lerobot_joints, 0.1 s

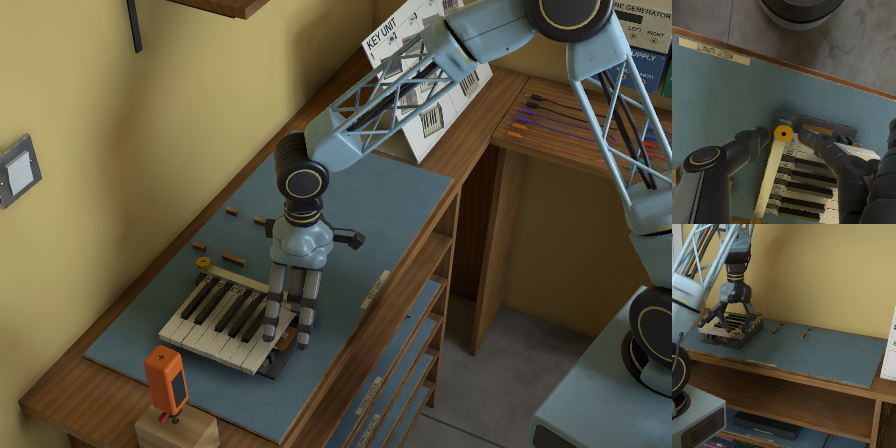R joints 11 33 43 110 -30 49 -68, 626 231 93, 0 -1 -100, -44 90 0, 35, tips 0 -30 176, 30 124 157, 0 28 178, -30 118 162. Torso joints 445. Camera -124 1021 1223, 49 -57 -67, -76 -65 0
{"j1.pos": 11.1, "j2.pos": 33.3, "j3.pos": 43.3, "j4.pos": 109.7, "j5.pos": -30.3, "j6.pos": 49.0, "j7.pos": -68.1, "grip.pos": 23, "thumb_x.pos": 0.0, "thumb_y.pos": -30.1, "thumb_z.pos": 176.0, "index_x.pos": 30.3, "index_y.pos": 124.4, "index_z.pos": 157.0, "middle_x.pos": 0.0, "middle_y.pos": 28.1, "middle_z.pos": 178.2, "ring_x.pos": -30.3, "ring_y.pos": 118.5, "ring_z.pos": 162.4, "t1.pos": 445.3}

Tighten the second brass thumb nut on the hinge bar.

{"j1.pos": 14.7, "j2.pos": 35.5, "j3.pos": 48.7, "j4.pos": 109.7, "j5.pos": -34.7, "j6.pos": 50.7, "j7.pos": -87.9, "grip.pos": 23, "thumb_x.pos": 0.0, "thumb_y.pos": -29.9, "thumb_z.pos": 176.1, "index_x.pos": 30.3, "index_y.pos": 124.5, "index_z.pos": 156.9, "middle_x.pos": 0.0, "middle_y.pos": 28.1, "middle_z.pos": 178.5, "ring_x.pos": -30.3, "ring_y.pos": 124.5, "ring_z.pos": 156.4, "t1.pos": 445.3}
